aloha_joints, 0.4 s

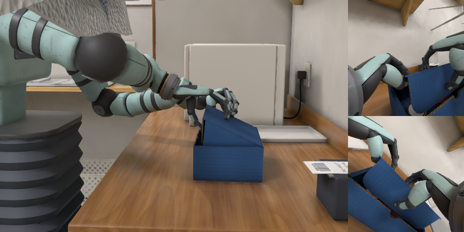R joints 72 27 -82 104 40 -108 133, 514 11 107, 45 -1 -89, 89 0 45, 52, tips 12 8 104, 18 73 105, 3 72 105. L joints 23 23 -18 95 81 -31 4, 545 72 115, 27 -80 -53, -82 10 -57, 5, tips 7 -27 103, 16 -41 100, 4 -49 107. Torso joints 298. Base. Camera 546 -1027 298, -12 98 -17, 99 12 0
[0.401, 0.402, -0.309, 1.657, 1.420, -0.545, 0.064, 0.06, 0.007, -0.027, 0.103, 0.016, -0.041, 0.100, 0.004, -0.049, 0.107, 1.264, 0.470, -1.429, 1.813, 0.701, -1.879, 2.313, 0.65, 0.012, 0.008, 0.104, 0.018, 0.073, 0.105, 0.003, 0.072, 0.105, 0.298, 0.000, 0.000, 0.000]

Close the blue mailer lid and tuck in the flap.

[0.405, 0.406, -0.325, 1.625, 1.484, -0.537, -0.035, 0.00, 0.017, -0.061, 0.086, 0.017, -0.033, 0.096, 0.005, -0.028, 0.097, 1.258, 0.469, -1.440, 1.806, 0.677, -1.864, 2.315, 0.46, 0.013, 0.012, 0.105, 0.018, 0.071, 0.105, 0.004, 0.071, 0.106, 0.298, 0.000, 0.000, 0.000]
